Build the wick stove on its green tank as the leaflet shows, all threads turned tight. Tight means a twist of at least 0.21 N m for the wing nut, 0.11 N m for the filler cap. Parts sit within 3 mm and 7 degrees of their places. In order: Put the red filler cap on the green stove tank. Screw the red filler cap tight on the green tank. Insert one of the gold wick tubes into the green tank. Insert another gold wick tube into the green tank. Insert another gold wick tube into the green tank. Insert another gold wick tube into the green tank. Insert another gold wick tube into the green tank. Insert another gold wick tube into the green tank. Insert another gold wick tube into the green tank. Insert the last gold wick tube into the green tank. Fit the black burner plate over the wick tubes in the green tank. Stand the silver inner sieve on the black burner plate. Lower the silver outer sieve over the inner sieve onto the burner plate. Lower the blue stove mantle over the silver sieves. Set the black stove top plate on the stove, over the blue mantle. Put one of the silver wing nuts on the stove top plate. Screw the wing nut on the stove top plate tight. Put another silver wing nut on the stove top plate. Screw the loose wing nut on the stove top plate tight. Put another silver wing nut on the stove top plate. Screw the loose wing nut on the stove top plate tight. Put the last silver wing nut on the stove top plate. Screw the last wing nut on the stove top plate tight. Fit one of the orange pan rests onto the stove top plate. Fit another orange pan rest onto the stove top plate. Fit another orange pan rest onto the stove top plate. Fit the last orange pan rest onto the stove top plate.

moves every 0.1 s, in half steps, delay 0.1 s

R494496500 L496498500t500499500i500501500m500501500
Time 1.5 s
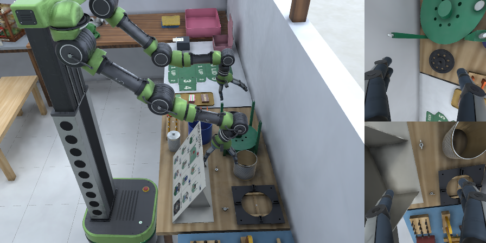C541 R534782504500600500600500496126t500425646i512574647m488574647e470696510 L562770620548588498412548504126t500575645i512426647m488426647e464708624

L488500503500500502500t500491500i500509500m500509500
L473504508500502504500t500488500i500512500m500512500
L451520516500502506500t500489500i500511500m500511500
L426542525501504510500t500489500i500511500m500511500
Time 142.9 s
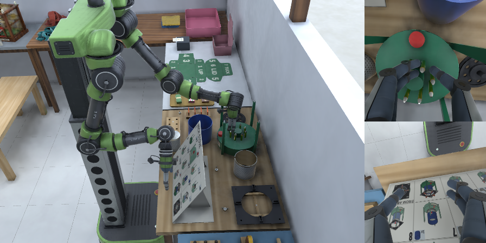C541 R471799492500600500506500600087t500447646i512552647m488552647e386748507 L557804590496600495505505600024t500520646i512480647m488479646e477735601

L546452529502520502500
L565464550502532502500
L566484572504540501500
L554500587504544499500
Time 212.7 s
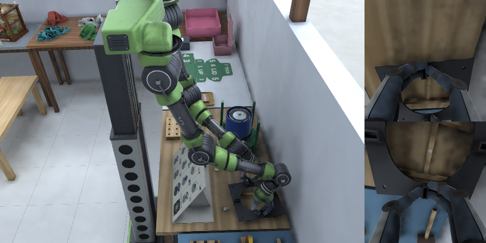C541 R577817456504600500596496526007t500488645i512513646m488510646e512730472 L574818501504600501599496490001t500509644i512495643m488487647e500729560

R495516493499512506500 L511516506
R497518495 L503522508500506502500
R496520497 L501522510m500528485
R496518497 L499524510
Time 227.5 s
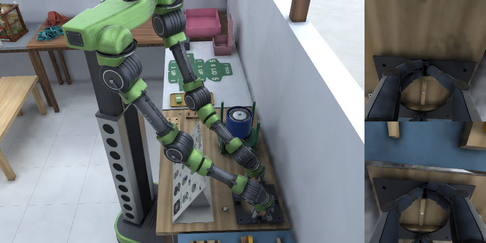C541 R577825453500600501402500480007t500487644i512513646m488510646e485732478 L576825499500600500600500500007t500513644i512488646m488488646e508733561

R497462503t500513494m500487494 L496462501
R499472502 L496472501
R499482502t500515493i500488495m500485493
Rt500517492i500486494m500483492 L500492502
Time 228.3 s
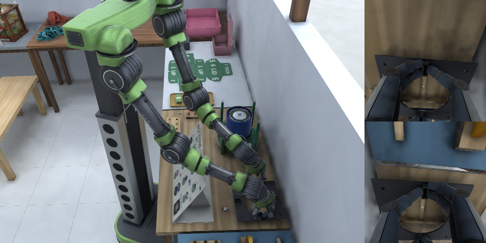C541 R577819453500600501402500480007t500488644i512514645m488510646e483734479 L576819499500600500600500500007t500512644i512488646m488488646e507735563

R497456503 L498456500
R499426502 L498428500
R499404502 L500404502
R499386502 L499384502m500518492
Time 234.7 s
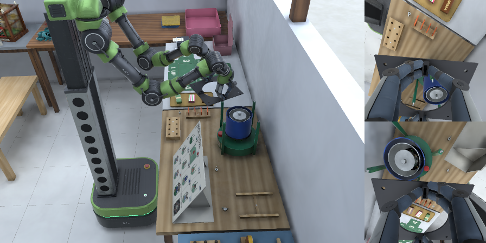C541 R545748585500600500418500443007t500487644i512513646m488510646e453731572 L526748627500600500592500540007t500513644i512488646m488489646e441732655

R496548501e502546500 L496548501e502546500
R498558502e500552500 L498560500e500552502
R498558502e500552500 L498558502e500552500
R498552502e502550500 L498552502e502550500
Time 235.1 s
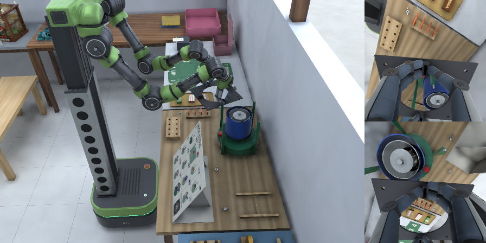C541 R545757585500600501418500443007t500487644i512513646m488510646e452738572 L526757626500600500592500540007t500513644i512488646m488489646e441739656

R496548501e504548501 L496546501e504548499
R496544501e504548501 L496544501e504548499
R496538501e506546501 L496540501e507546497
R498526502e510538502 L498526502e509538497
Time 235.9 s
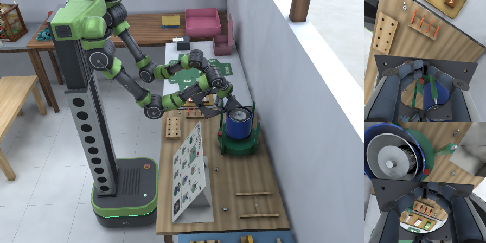C541 R545769585500600500418500443007t500487644i512513646m488510646e453752572 L526769627500600500592500540007t500513644i512488646m488489646e441753655

hold
hold
R503486494500504500500 L507486497500502500500
R510474486500508500500 L520476491500508500500
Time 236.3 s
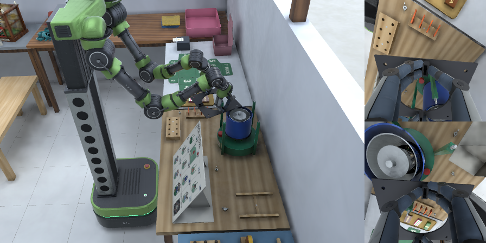C541 R545769585500600500417500444007t500487644i512513646m488510646e453752572 L526769626500600500592500540007t500513644i512488646m488489646e442753655

R523468469500516500500 L546470479500516500500
R536472455498524502500 L572472467498524502500
R546474441498532502500 L595474455498530502500
R553474434498536502500 L610472447498536502500
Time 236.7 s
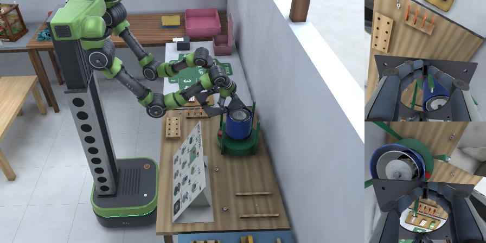C541 R551764578499600500411499455007t500487644i512513645m488510646e459748570 L537764621499600499596501528007t500513644i512488646m488489646e451745652

R556470432500538502500 L615470444498538502500
R555468434500538502500 L613466443498538502500
R550468441500534502500 L602466446498534500500
R543474448500530502500 L589472452498530500500
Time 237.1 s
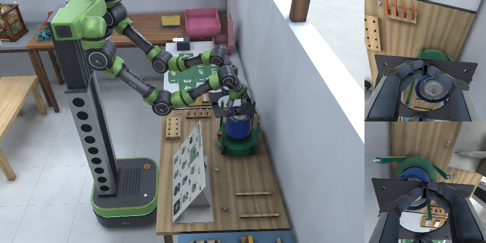C541 R560760567497600500404497473007t500487644i512513645m488510646e465743567 L555760612496600500600504508007t500513644i512488646m488489646e462732648

R530492464498522502500 L565494464498522500500
R518514477498516500500 L542514479498516500500
R508528491 L518528491
R500528498 L504528499
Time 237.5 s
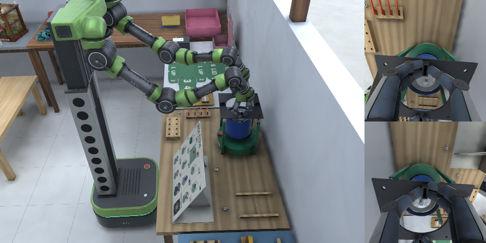C541 R565760561496600500401496486007t500487644i512513645m488510646e470737564 L567761606495600500600505495007t500513644i512488646m488489646e473715644

R498518502 L498518502
hold
hold
hold
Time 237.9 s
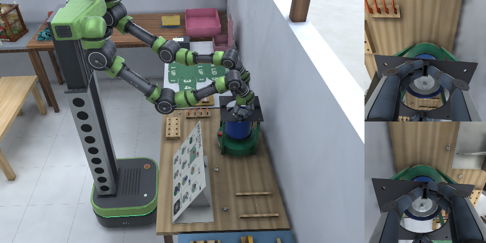C541 R566764560496600500401496487007t500487644i512513645m488510646e469738564 L568764606496600499600504494007t500513644i512488646m488489646e473714644

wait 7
L495494503
hold
hold
Rt500517492i500484492m500481490
L493496503
hold
R496496501
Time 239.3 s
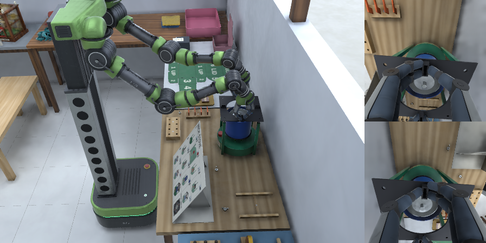C541 R566764560496600500401496487007t500487644i512513645m488509646e469738564 L567764606496600499600504494007t500513644i512488646m488489646e473715644

R496502501 L495502503500500498500
R494510501500502498500 L495510503499500496500
R494516501 L495516503
R496520501498500498500 L495520503
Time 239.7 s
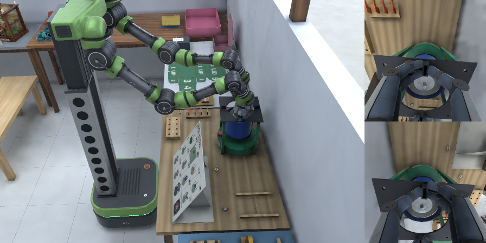C541 R565766560497600500401497487007t500487644i512513645m488509646e468740564 L567766606497600499600502494007t500513644i512488646m488489646e472716644

R498520502498500498500 L495520503
R497520504 L495520503
hold
R496502501
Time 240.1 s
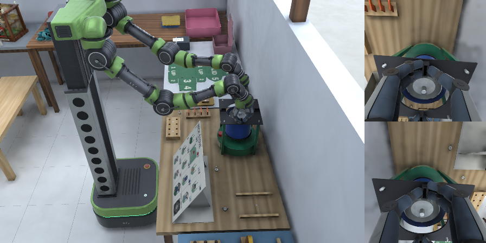C541 R566770560498600500401498487007t500487644i512513645m488509646e467741564 L567770606498600499600502494007t500513644i512488646m488489646e472717644

R496498501 L495498503
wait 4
Rt500509497i500492497m500490496
Rt500499500i500499500m500499500
R498496502t500498500i500501500m500501500
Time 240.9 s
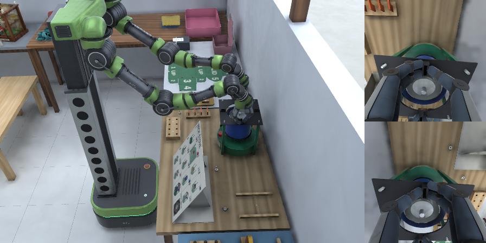C541 R565770560498600500401498487010t500485645i512513646m488510646e467741564 L567770606498600499600502494007t500513644i512488646m488489646e472717644

Rt500497500i500503500m500503500
Rt500497500i500504500m500504500
R498494502t500495500i500506500m500509500
R497478504t500495501i500505501
R497460504
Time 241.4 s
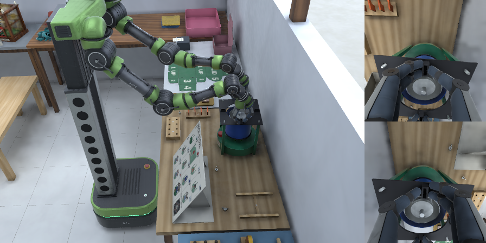C541 R565769560498600500401498487019t500481645i512518646m488516646e467741564 L567770606498600499600502494007t500513644i512488646m488489646e472717644

R497452504m500503500
R498456502
R498470502m500501500
hold
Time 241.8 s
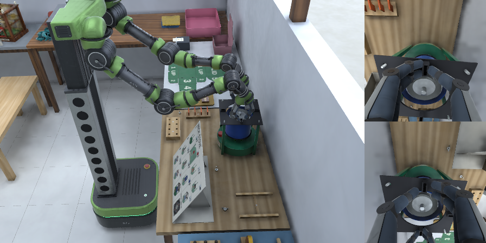C541 R565762560498600500401498487025t500479646i512520646m488520646e469739564 L567770606498600499600502494007t500513644i512488646m488489646e472717644

hold
Ri500501500
hold
Rt500499500
Rt500492502i500508502m500508502
Rt500476505i500525505m500523505
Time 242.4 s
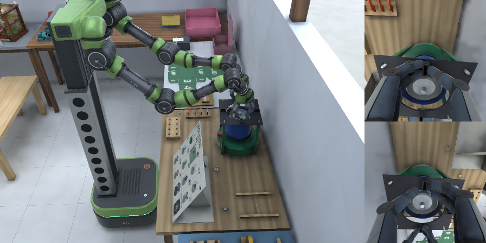C541 R565761560498600500401498487028t500477646i512522647m488522647e469738564 L567770606498600499600502494007t500513644i512488646m488489646e472717644

Rt500458503i500540503m500542503
Rt500457498i500541499m500544498
Ri500529496m500530496
Rt500483496i500518496m500517496
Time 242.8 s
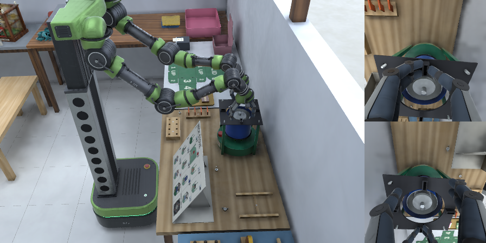C541 R565761560498600500401498487117t500432648i512565649m488567649e469738564 L567770606498600499600502494007t500513644i512488646m488489646e472717644

Rt500493498
Rm500504499
Lt500486495i500513494m500514494
Lt500495498i500505498m500505498
Lt500501500i500499500m500499500
Lt500502500i500498500m500498500
R495496503500498500500 Lt500503500i500497500m500497500
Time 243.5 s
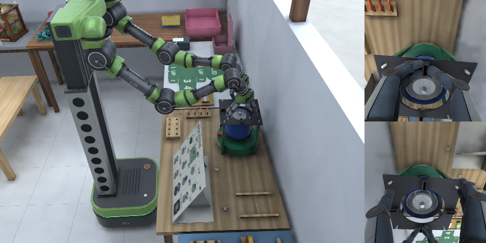C541 R565761560498600500401498487126t500425646i512574647m488574647e469738564 L567770606498600499600502494010t500514645i512487646m488487646e472717644

R487488516500492500500 Lt500504500i500496500m500496500
R474482532500486498500 L495494503t500507500i500494500m500493500
R456484558500474498500 L495476503t500508501
R441490577501464496500 L495456503
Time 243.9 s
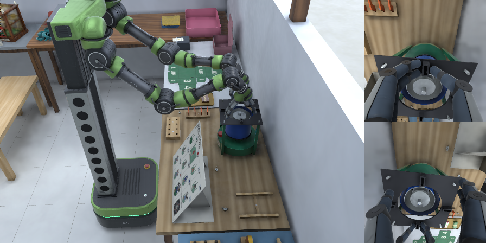C541 R563760563498600500402498482126t500425646i512574647m488574647e468739565 L567770606498600499600502494020t500519645i512482646m488482646e472717644

R428502596501458496500 L497442508t500502501i500498501
R421510600501456496500t500504500i500496500m500496500 L495440517500498500500
R418518604502456498500t500512500i500488500m500488500 L494458548500494500500t500499500
R416524604502456498500 L493478580502488500500
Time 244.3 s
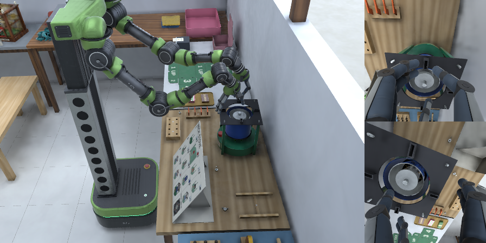C541 R549761582501600500411501455122t500430646i512569647m488569648e458749571 L567760609498600499600502495026t500523646i512479647m488479646e472717645

R418532602502458498500t500510499i500490499m500490499 L492498608502484498500
R418536602502460498500t500510499i500490499m500490499 L492508622500480498500
R419540600502460498500t500511500i500490500m500490500 L491510630500480498500
R417544598502462498500t500512500i500489500m500489500 L491508630500480498500
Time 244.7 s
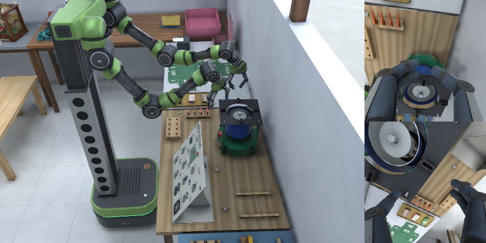C541 R535767599503600501425503434095t500444645i512555647m488555647e447756576 L566760628499600499600501506026t500523645i512479647m488479646e469727655

R418548594502462500500t500512499i500488499m500488500 L491506618502482498500
R420550594502462500500t500512495i500489496m500489496 L493504602502484498500
R420554590502462500500t500512489i500488490m500489491 L494500576502488500500
R420558590502462500500t500513485i500487485m500487484 L495500554502492500500
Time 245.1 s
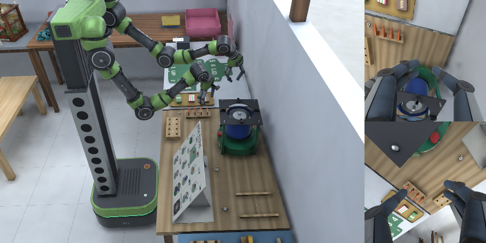C541 R521776616503600503442504419065t500459641i512541643m488541643e436761579 L565761647500600500599500516026t500523645i512479647m488479646e467733663

R421562586500462500500t500511489i500489488m500488488 L497498530
R423566587500462500500t500511493i500489493m500489492 L498500514500498500500
R424570583500462500500t500499500i500501500m500501500 L497498504
R424572583500460502500t500506497i500495498m500496498
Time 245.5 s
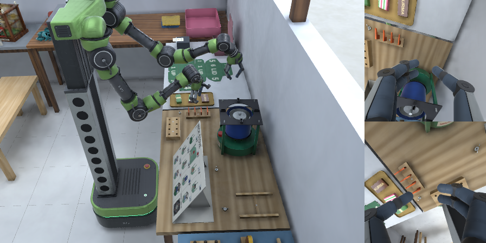C541 R508788631502600503462503407041t500471630i512528631m488529631e426764581 L565761651500600500598500518026t500523645i512479647m488479646e467733665

R424574581500460502500t500504499i500496499m500496499
R426576579498460502500t500506498i500495498m500495498
R427580575498458502500t500509496i500492497m500492497
R432582570498458500500t500501500i500499500m500499500
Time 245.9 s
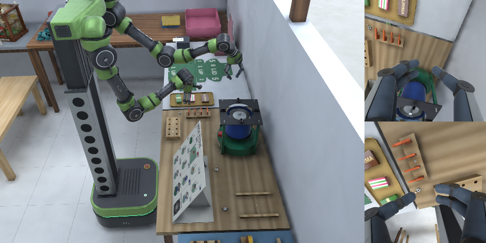C541 R497799644501600502483502401033t500475629i512525630m488525630e422765582 L565761651500600500598500518026t500523645i512479647m488479646e467733665

R439580561498460500500t500506498i500495499m500495499
R449574550500466500500t500497503i500501502m500500502
R464560535500476500500t500498502m500500501
R476544520500484502500
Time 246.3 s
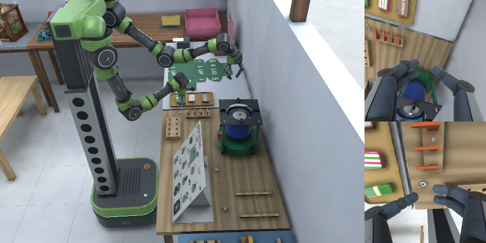C541 R486815655500600500508500400028t500477629i512522630m488522630e419765584 L565761651500600500598500518026t500523645i512479647m488479646e467733665

R488526510
hold
hold
hold
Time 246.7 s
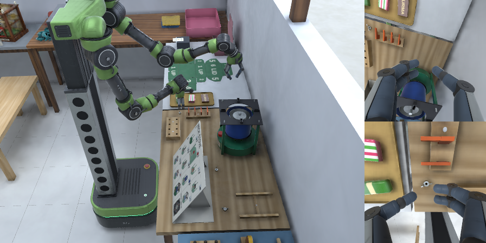C541 R485818656500600500511500401029t500476629i512523631m488523630e419765584 L565761651500600500598500518026t500523645i512479647m488479646e467733665

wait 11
R498500498 L498498498
hold
hold
hold
R498520498 L498500500
R499540496500500498500
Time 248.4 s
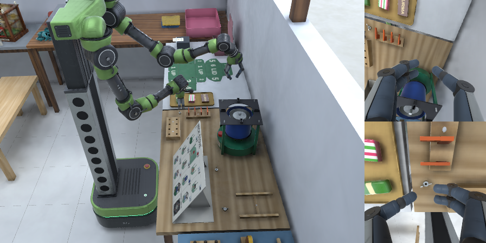C541 R485819656500600500511500401029t500476629i512523631m488523630e419765584 L565761651500600500598500518026t500523645i512479647m488479646e467733664

R499560496
R498566498t500504500i500496500m500496500 L498498500
R498562498t500505500i500495500m500495500
R498550500t500505500i500495500
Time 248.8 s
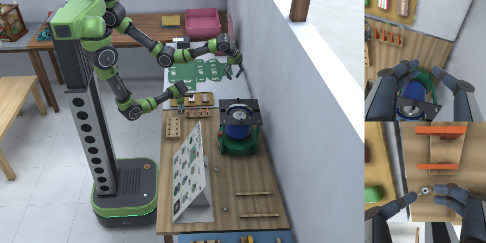C541 R485830655500600500511500401024t500479629i512520631m488520630e419765584 L565761651500600500598500518026t500523645i512479647m488479646e467733664

R498532500t500505500i500495500m500495500
R498514500t500505500i500495500m500495500
Rt500505500i500495500m500495500
Rt500504500i500495499m500495500
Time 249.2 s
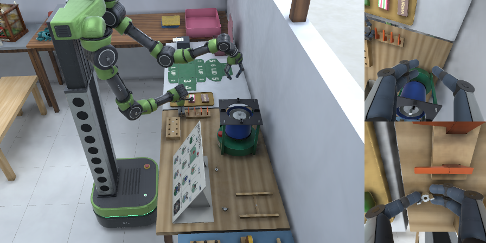C541 R485834655501600500511500401014t500484629i512515631m488515630e420765584 L565761651500600500598500518026t500523645i512479647m488479646e467733664

Rt500504501i500495500m500495500
Rt500499501i500495500m500501500
Rt500499500i500495500m500501499
Ri500495500
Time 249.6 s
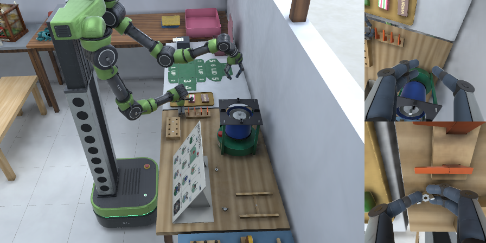C541 R485834655501600500511500401009t500486629i512509631m488515631e420765584 L565761651500600500598500518026t500523645i512479647m488479646e467733664

Ri500498500m500499500
Rt500502499i500500499m500498499
Rt500504498i500499498m500496498
R496498497
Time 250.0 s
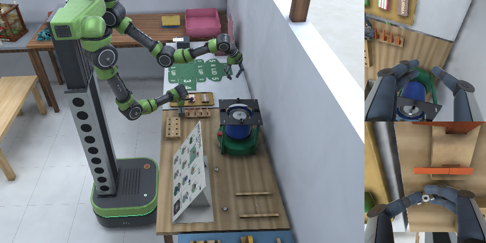C541 R485834655501600500511500401007t500486628i512507630m488514630e420765584 L565761651500600500598500518026t500523645i512479647m488479646e468733664

R498486498m500497499
R498472500t500503499
R498464500
R498466500t500502500m500496499
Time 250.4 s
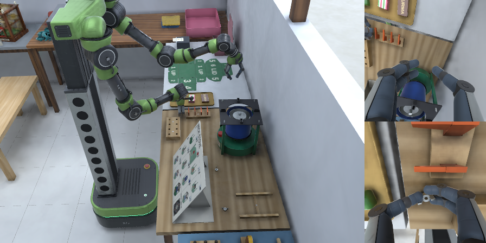C541 R485830655500600500511500401006t500488628i512506629m488514631e419765584 L565761651500600500598500518026t500523645i512479647m488479646e467733664

R498478500
hold
hold
hold
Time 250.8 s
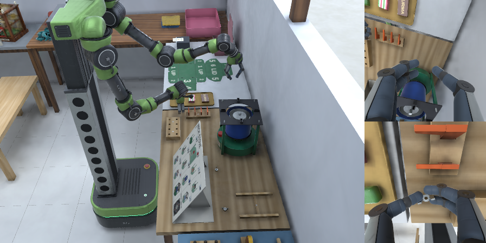C541 R485828655500600500511500401006t500487629i512506629m488514631e419765584 L565761651500600500598500518026t500523645i512479647m488479646e467733664

R498498500
R498492500e504492503 L498492500e502490500
R498480500e504480503 L498480500e502478500
R498466500e504466503 L498464500e502464500
R498452500e504456501 L496450499e502452498
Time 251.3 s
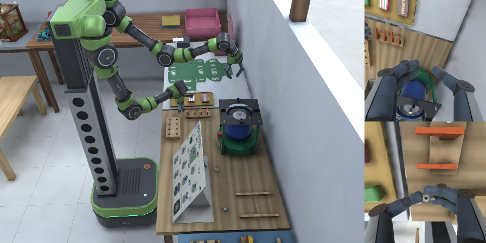C541 R485825655500600500511500401006t500487629i512506629m488514631e419762584 L565759651500600500598500518026t500523645i512479647m488479646e468730664

R498440500e502450500 L496438499e504444499
R498438500e502448500 L496438499e504442499
R498442500e504448503 L498442500e504444499
R498446500e504448503 L498446500e504446499
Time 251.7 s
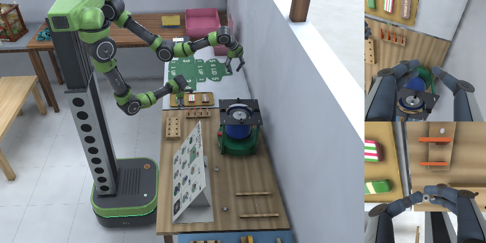C541 R485816655500600500511500401006t500487629i512506629m488514631e419756584 L565750651500600500598500518026t500523645i512479647m488479646e468724664

R498448500e504448503 L498448500e502446498
R498448500e504448503 L498446500e502446500
R498448500e504448503 L498446500e502446500
R498448500e504448503 L496446499e502446500
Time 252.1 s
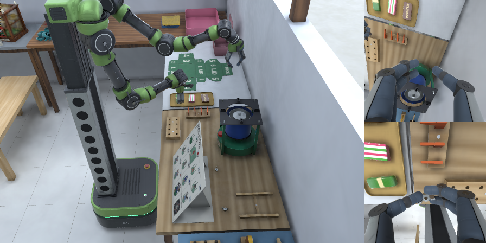C541 R485806655500600500511500401006t500487629i512506629m488514631e419745584 L565739651500600500598500518026t500523645i512479647m488479646e468712664

R498448500e504448503 L496448499e502446500
R498448500e504448503 L496448499e502446500
R498448500e504448503 L498448500e502446500
R498448500e504448503 L498448500e502446500
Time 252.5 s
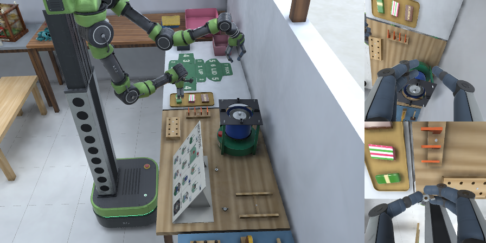C541 R485797655500600500511500401006t500487629i512506629m488514631e419736584 L565730651500600500598500518026t500523645i512479647m488479646e468703664

R498448500e504448503 L498448500e502446500
R498454500e504448503 L498454500e502448500
R498464500e504450503 L496464499e500452500
L496480499
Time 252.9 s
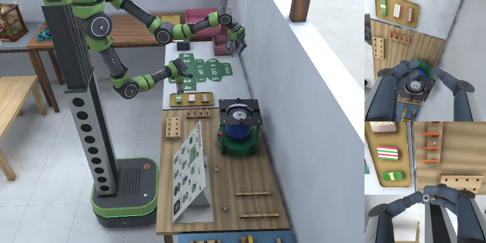C541 R485789655500600500511500401006t500487629i512506629m488514631e419727584 L565722651500600500598500518026t500523645i512479647m488479646e468695664

hold
Rt500503499m500495498
hold
hold
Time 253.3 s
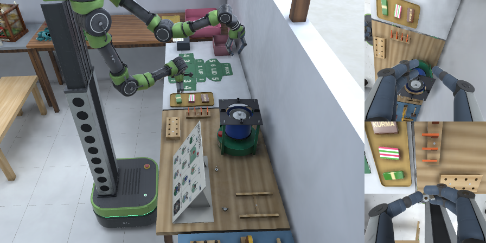C541 R485788655500600500511500401006t500487629i512506629m488514631e419725584 L565722651500600500598500518026t500523645i512479647m488479646e467693664

hold
hold
B501495502
B502485506
B503473512
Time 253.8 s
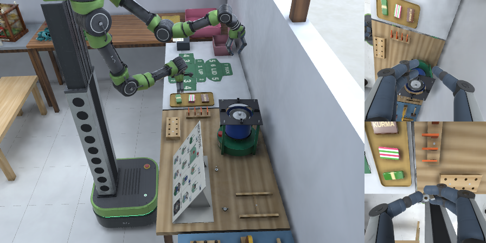C541 R485788655500600500511500401005t500487629i512506629m488514631e419725583 L565721651500600500598500518026t500523645i512479647m488479646e467693664

B504462517
B506452521
B507445524
B508441526
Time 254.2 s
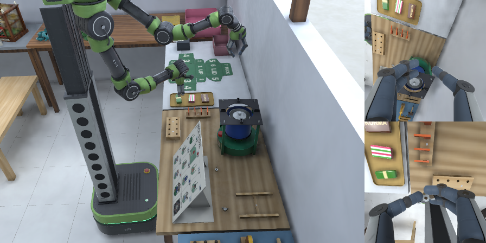C541 R486788643501600500517500401005t500487629i512506629m488514631e425725564 L567721643500600500597500524026t500523645i512479647m488479646e469693648

B508440527
B508441526
B508446524
B507452521
